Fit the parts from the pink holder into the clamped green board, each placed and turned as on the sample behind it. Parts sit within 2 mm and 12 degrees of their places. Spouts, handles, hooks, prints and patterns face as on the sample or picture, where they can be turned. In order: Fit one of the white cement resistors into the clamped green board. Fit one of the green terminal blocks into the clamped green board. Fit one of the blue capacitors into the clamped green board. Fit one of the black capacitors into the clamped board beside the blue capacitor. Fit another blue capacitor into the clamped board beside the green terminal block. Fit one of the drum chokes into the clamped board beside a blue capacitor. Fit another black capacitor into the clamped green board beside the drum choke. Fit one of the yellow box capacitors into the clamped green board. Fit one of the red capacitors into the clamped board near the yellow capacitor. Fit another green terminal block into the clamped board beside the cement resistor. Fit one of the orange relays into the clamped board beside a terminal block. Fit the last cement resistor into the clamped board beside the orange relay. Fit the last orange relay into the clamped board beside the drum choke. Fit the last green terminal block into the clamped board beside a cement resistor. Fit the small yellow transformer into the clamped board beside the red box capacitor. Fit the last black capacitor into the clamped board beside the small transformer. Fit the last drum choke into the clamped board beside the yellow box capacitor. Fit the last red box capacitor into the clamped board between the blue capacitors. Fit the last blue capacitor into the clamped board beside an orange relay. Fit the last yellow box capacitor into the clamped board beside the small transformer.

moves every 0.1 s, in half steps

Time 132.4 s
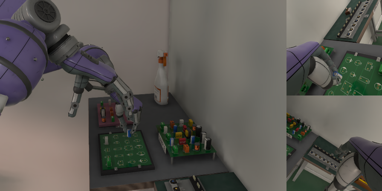C521 R476565394500600500599500517096t515488623i521606624m504606625r487607622e431555328 L487614461501600499411502545001t515465624i517442625m506455563r490457556e426569540

L505524447498532499500
L502534472498518499500
L501538488
L500534500
L500528500
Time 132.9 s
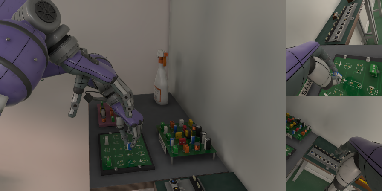C521 R476565394500600500599500517096t515488623i521606624m504606625r487607622e431555328 L487622456502600498417502555001t515465624i517442625m506455563r490457556e430574536

hold
L500506500
hold
hold
L501502503500488500500
L502506504500480500500e504496498
